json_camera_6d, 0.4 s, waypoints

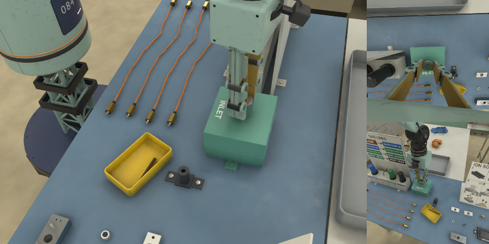R 112 -43 718, 6 64 77, -47 70 -54, 37. Camera 646, -7 -64 -76
{"arm": {"position": [0.112, -0.043, 0.718], "rotation": [0.882, 0.324, -0.343, -0.467, 0.698, -0.542], "gripper": 0.037}}

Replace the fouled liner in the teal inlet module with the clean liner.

{"arm": {"position": [0.113, -0.043, 0.718], "rotation": [0.868, 0.343, -0.358, -0.492, 0.689, -0.532], "gripper": 0.047}}
